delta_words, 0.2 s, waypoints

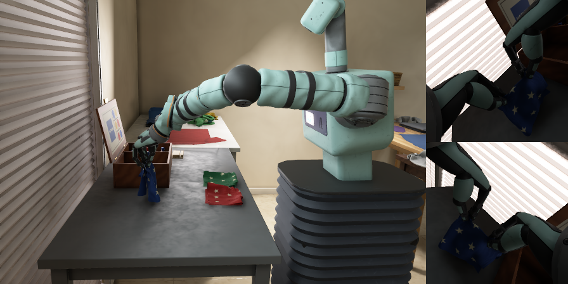R -212 327 1104, 2 97 -23, -96 -4 -26, 0, tips 13 30 105, 18 41 105, 4 43 104. L -207 328 1030, -1 98 22, 99 3 -10, 0, tips 14 -31 105, 19 -42 105, 4 -43 105. Base. Camera 478, 1 24 97, 100 -3 0

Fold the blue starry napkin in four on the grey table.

R left 5 down 1 away 5 tipaway 0t502522491i498485493m500496498 L left 5 down 1 away 3 tipaway 0t502478491i496515493m500505497 B500500500
